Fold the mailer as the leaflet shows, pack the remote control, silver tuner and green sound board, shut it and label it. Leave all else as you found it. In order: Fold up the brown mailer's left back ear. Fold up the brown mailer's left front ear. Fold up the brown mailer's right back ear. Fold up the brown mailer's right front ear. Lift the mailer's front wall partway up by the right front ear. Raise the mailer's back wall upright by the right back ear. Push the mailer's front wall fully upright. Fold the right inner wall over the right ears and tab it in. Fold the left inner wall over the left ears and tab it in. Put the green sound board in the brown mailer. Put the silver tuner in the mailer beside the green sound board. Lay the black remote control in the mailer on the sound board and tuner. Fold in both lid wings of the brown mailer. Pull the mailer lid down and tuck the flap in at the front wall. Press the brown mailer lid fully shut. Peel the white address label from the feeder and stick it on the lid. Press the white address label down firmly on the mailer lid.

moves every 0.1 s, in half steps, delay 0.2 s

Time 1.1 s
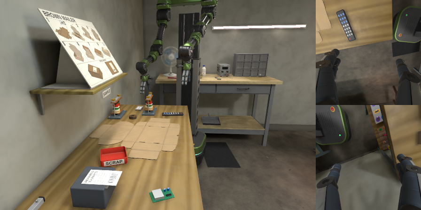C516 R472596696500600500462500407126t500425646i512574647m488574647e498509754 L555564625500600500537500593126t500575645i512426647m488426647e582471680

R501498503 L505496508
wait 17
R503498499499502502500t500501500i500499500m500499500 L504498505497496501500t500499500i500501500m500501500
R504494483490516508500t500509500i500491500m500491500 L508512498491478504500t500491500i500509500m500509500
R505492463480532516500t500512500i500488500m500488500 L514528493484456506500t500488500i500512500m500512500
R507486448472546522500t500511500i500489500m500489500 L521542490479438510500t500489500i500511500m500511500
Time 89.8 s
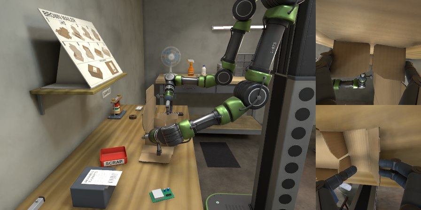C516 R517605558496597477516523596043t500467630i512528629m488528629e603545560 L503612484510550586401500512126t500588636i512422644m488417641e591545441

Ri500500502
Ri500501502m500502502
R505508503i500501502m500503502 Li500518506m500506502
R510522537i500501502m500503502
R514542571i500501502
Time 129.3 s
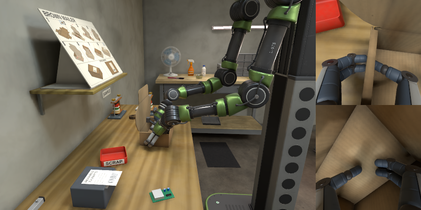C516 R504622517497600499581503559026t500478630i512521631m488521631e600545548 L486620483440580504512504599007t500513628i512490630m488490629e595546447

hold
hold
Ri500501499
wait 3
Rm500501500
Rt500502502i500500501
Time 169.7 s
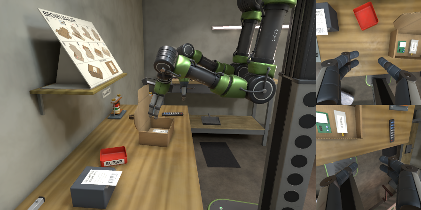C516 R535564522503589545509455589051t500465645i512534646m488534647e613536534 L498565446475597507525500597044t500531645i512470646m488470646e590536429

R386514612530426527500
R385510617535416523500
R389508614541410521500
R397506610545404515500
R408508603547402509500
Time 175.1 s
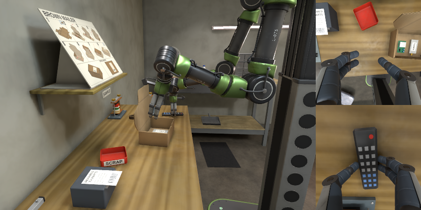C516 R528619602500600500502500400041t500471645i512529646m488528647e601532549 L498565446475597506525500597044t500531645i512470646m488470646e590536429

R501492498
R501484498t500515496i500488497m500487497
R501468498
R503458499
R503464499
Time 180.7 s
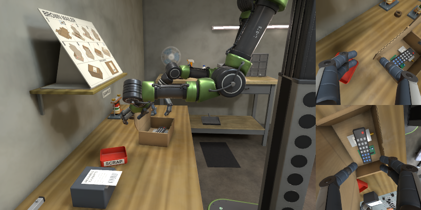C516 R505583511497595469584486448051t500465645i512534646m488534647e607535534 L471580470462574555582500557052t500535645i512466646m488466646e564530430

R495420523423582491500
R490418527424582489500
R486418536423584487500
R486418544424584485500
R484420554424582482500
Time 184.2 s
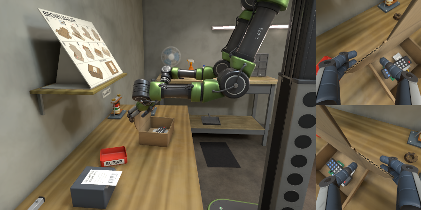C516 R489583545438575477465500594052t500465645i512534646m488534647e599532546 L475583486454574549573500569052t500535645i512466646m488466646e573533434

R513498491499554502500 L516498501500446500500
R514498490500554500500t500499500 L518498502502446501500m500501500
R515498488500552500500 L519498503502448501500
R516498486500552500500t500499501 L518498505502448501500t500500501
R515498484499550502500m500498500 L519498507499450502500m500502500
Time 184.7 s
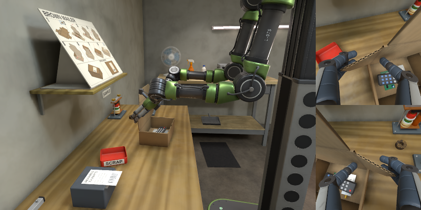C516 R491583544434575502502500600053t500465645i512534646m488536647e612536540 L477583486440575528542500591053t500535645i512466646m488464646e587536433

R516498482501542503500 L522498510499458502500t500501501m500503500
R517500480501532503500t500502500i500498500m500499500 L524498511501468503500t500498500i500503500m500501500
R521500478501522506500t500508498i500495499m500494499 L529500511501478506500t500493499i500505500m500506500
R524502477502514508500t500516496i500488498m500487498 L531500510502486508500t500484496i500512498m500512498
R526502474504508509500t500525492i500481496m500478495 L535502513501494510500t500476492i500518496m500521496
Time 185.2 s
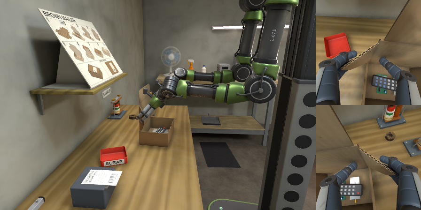C516 R494583541436574520530500595050t500467645i512533646m488536647e621536537 L481583487433574510515500599050t500533645i512468646m488464647e596536431

R524502473504502512500t500521492i500483496m500479495 L534502514501498513500t500479492i500517495m500521495
R518500471504500512500t500513496i500488497m500482496 L530500519501500513500t500488496i500511497m500517496
R516500472504498512500t500505500i500492499m500487498 L525500521501500513500t500496501i500506500m500513498
R510500478t500508499i500487497m500486497 L518500516t500492499i500510498m500516496
R507502485501498506500t500511496i500484495m500486496 L511502509501502506500t500488495i500513496m500518494
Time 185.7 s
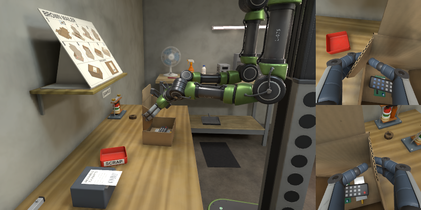C516 R498583536431568524533500594007t500492638i512517644m488516643e628536537 L487583490427568509512500599009t500509638i512485643m488480644e602536428

R503504492t500514494i500479493m500485495 L507504504t500485493i500517494m500520493
R503504495501498503500t500513493i500479492 L503504502501502503500t500488495i500517494m500516495
R503506495t500513494i500478492m500486495 L503504502501502503500i500518494
R503506495502498501500t500514493i500478491m500485494 L505506503t500488494i500519493m500516494
R503506495502496501500 L505508503t500486493i500520492m500518493
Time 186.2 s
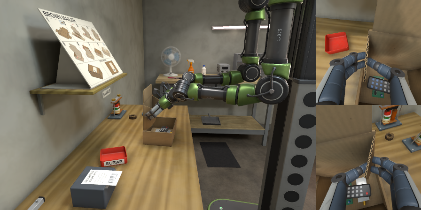C516 R498584535429566525533500594000t500496639i512515645m488510643e630536537 L488584490425566509512500599000t500503638i512488644m488488644e603536427

R503508495t500515492i500477490m500485493 L505508503499504502500t500486492i500520491
R503508495502496501500 L505508503
R503508495m500484493 L505510503m500518492
R503510495 L505510503500502500500i500521491
R502510494500496500500 L503512502
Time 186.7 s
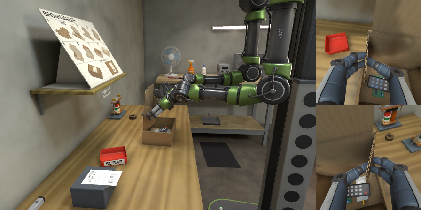C516 R499584535428564525533500595000t500497639i512515645m488510643e630536537 L489584490424564510513500599000t500503639i512488644m488488645e604536427

hold
L502510504501504498500
L502508504
hold
hold
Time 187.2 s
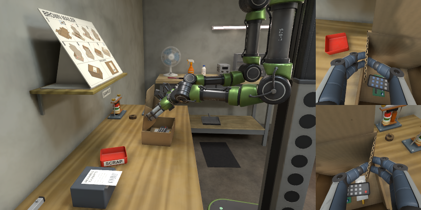C516 R499584534427564525532500595000t500497639i512515645m488510644e631536537 L489585490423563510513500599000t500503639i512488644m488488645e604536427

R500506496
R502506504498494499500t500511494i500480492m500487494 L501508503499500497500t500489494i500518492m500515493
R505506518498490499500t500509495i500482493m500489495 L500508500499496497500t500491496i500516494m500513494
R505506522t500507497i500483494m500491496 L500508500499494497500t500493497i500514495m500512495
R503506514501492498500t500506497i500486495 L501508503t500494498i500512496m500511496
R506508502502494501500t500505498i500489496m500491496 L507510504501500503500t500494498m500510496
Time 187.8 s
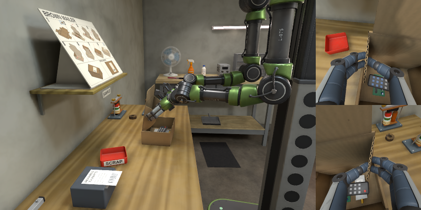C516 R500585536426564523530500596000t500496640i512513645m488510644e631536537 L489585490423564509511500599000t500503640i512489644m488488645e604536427

R513512494502492508500i500490497m500492497 L515514502502504508500t500495498i500510497
R521518492503492514500t500505498i500491497 L523520501503508514500i500509497m500510496
R526524493503492518500t500506498i500489497m500491497 L527524498503508518500m500509496
R526526493504492519500 L528526497503508518500t500496498
R525528495504490519500i500488496 L527528496503508518500
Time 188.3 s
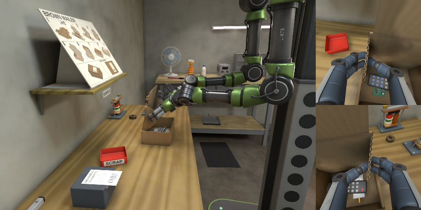C516 R502586536421558521526500597000t500495640i512513645m488510644e634536536 L491586490419558511513499599000t500503640i512489645m488488645e607536425

R524530496504490519500t500507497 L524528496503510518500
R523530498504490519500i500487496 L524530496502510520500t500494498i500511496m500510496
R520532498506492520500 L522530495502510520500
R517532499506492520500t500508496 L520532494502508520500
R514526500506492516500i500488496 L514528493501506517500
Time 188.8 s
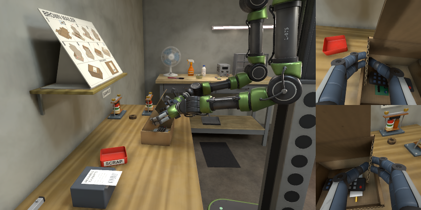C516 R507591536413546518521500598000t500495641i512513646m488509645e639535536 L496590489412545516518499598000t500504641i512489645m488489645e612535422

R510516499504494509500
Li500510497m500509496
L502506501t500492496m500510496
hold
hold
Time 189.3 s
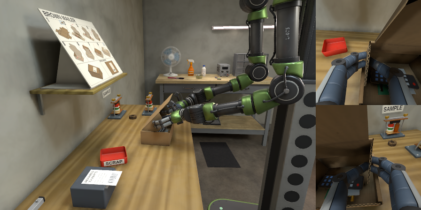C516 R508594536409539517518499598000t500495641i512512646m488509645e639535535 L498593488409538518520501598000t500504641i512489645m488489645e612535422

Rt500507497i500492498m500494498 Lt500489494i500513495m500512495
Rt500502499i500497499m500498499 Lt500481488i500519491m500519491
Rt500499500i500501500m500501500 Lt500480487i500520491m500520490
Rt500498500i500502500m500502500 Li500520491
Rt500497500i500503500m500503500
Rt500496500i500503500m500504500
Rt500490502i500507500m500508500
R500500500t500489503i500507500m500509501
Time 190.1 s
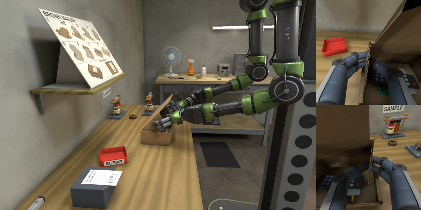C516 R508595536409539516518499598005t500492642i512516646m488513645e639535535 L498593488409538518520501598000t500504641i512490645m488489645e612535422

Rt500490503m500509501
Rt500493502i500501500m500507501
hold
R501500503m500499500
R503500507m500497500
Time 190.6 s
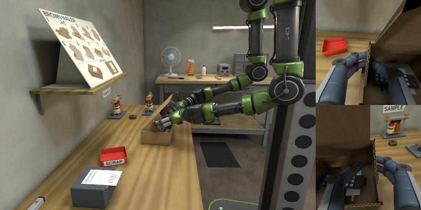C516 R508595536409539516517499598027t500479645i512523646m488524646e639535535 L498593488409538518520501598000t500504641i512490645m488489645e612535422

R507500512m500496500
R515498517500496500500
R535496520494474498500
R555492521487450494500
R573492520482430491500
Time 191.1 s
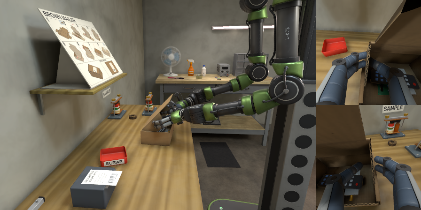C516 R510595538409539515516499599026t500478645i512522646m488521646e640535534 L498593488409538518520501598000t500504641i512490645m488489645e612535422

R580488513483422486500t500503500i500497500m500497500
R578482474488426478500i500498500
R571478429499432468500t500511497i500492498m500492498
R563488398520438461500t500502500i500499500m500498500
R554502390540440459500t500508497i500493498m500493498
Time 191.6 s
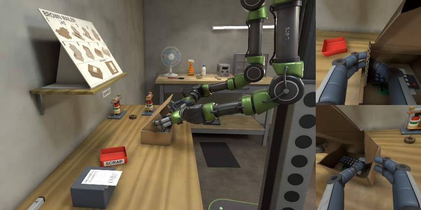C516 R524592537417546469470510595021t500481645i512520646m488519646e634536532 L498593488409538518520501598000t500504641i512490645m488489645e612535422

R546508399559444467500t500495502i500501501m500502501
R535504411569446478500 Lt500480487i500519492m500519491
R524486425575450491500
R515464431576452504500t500498501
R505436437576456515500
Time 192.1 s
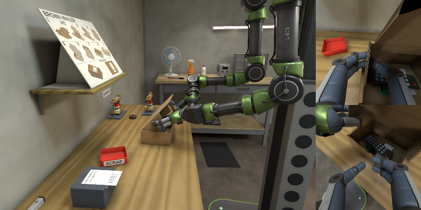C516 R534593517446576462436493577017t500482645i512517646m488516646e636536535 L498593488409538518520501598000t500504641i512490645m488489645e612535422

R497410438575460527500
R488384445573468537500
R479370455572478546500
R459372479573490549500
R445388501570500550500
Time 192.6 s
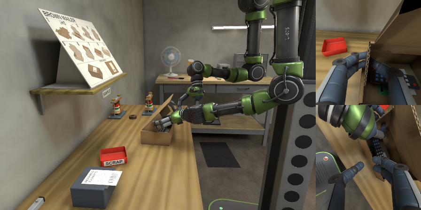C516 R534578505442581491423450540019t500481646i512517646m488517646e635536540 L498593488409538518520501598000t500504641i512490645m488490645e612535422

R451424509550504537500
hold
Lt500479486
hold
hold
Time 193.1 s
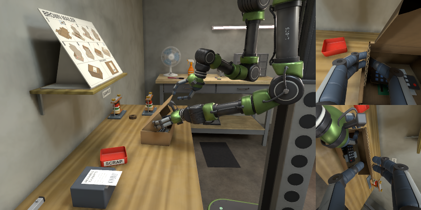C516 R525560505423562517440421514019t500481646i512518646m488517646e629536539 L498593488409538518520501598000t500504641i512490645m488490645e612535422

hold
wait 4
R482514503t500503499i500499500m500499500 Lt500484490i500515494m500515493
R463526505500502500500t500506498i500497499m500496499 Lt500488493i500511496m500511495
R452538508t500501499i500501500m500499500 Lt500491495i500508498m500509497
R455540507t500503499i500498499m500498499 Lt500494497i500505499m500506498
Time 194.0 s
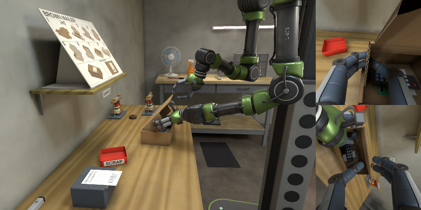C516 R524561505423562518440421514017t500482645i512517646m488517646e628536538 L498593488409538518520501598000t500504641i512490645m488489645e612535422

R471530505t500501501i500499501m500498501 Lt500498499i500502499m500502499
R486516503t500503501i500497501m500496501 Lt500501500i500500499m500500499
Ri500497501 Lt500501500i500498500m500498500
Rt500504500i500495500m500495500 Lt500503500i500497500m500497500
Rt500505500i500495500m500497500 Lt500503500i500496500m500496500
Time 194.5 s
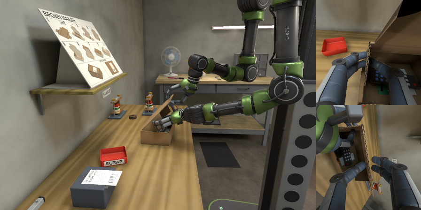C516 R517567506423562518440421515011t500486645i512515647m488513647e625537537 L498594488410539518520500598000t500506641i512489645m488488646e612535422

Rt500505500i500495500m500499499 Lt500511502i500492500m500493500
Rt500504500i500495500 Lt500512503i500493501m500494501
Rt500504500i500497500 Lt500511503m500495501
Rt500502499i500498499m500496499 Lt500507502
Rt500504497i500495497m500493498
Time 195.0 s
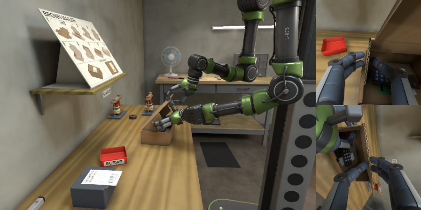C516 R517567507423562518440421515001t500492645i512510647m488512647e625537537 L498594488410539519520500598019t500517643i512481646m488481646e612535422

Rt500506496i500493496m500492497 Lt500502501i500499500
Rm500493498
Rt500507497 L502498497
Ri500495498 L502498494
L504498486
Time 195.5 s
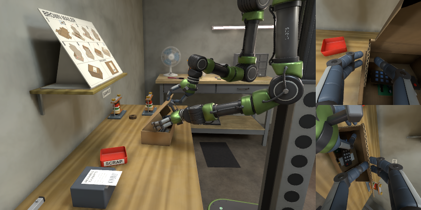C516 R517567507423562518440421515000t500493644i512508646m488509646e625537537 L498594488410539519521500598026t500522645i512479646m488479646e612535422

L510498480500504500500
L531498470505524496500
L555496466509548489500
L576496463512568484500
L579494462514574483500
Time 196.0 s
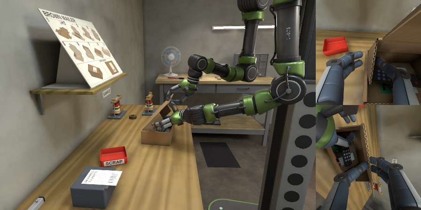C516 R517567507423562518440421515000t500493644i512509646m488509646e625536537 L500594485412540525527499596026t500522645i512479646m488479647e617535423

L548490455508564484500t500497499i500502499m500503499
L507486445501550484500t500498500i500502500m500501500
L474482441495538485500t500497499m500502499
R504504500502500501500 L453480439489530484500t500495498i500503499m500504499
R524526496503500507500 L418476454478512474500t500500501i500499500m500500501
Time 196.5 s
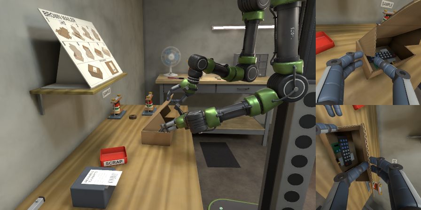C516 R517567507423562518440421515000t500493644i512509646m488509646e625536537 L510592477436546562564488576023t500520645i512480646m488481646e612536430

R546554491504500512500 L380478476464492463500t500498500i500501500m500501500
R564584489504500517500 L353488518455478455500t500501501i500500501m500500501
R569604489503500521500 L349502555452470453500t500498499i500501500m500502499
R562618492504500524500 L354516584450468452500t500501501i500501501m500500501
R552624493504500524500 L366524602451468454500
